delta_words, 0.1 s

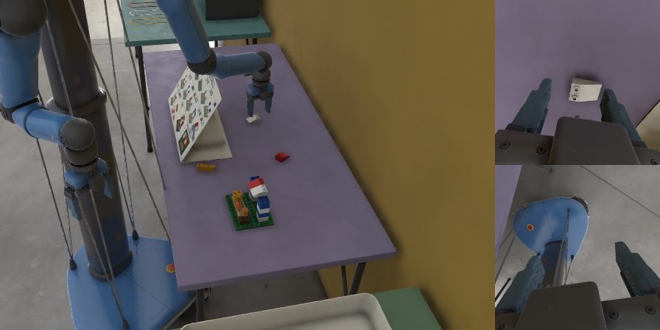R -361 945 939, 0 100 0, -62 0 -79, 94. L 93 1152 1689, 1 100 0, -91 1 -41, 65. Base. Camera 1969, 3 65 76, 100 -4 0

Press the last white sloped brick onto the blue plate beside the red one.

R right 0 L left 20 down 4 away 7 ccw 1 B500500500
